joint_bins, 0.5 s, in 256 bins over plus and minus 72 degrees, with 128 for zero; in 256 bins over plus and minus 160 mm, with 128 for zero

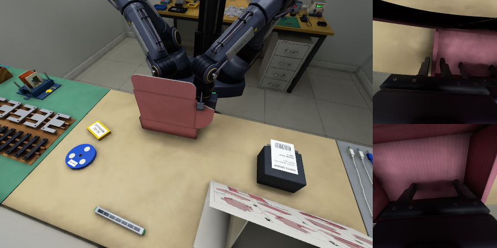R joints 5 33 23 114 -44 49 54, 403 -136 15, 0 0 -100, -9 -100 0, 98. L joints -24 43 7 95 -27 57 43, 443 4 51, 0 0 -100, -9 -100 0, 26. Torso joints 429. Base. Camera 906 7 554, -64 -8 -76, -14 99 2

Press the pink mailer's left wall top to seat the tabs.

128 128 128 128 128 128 128 228 127 123 129 124 131 137 126 8 128 128 128 128
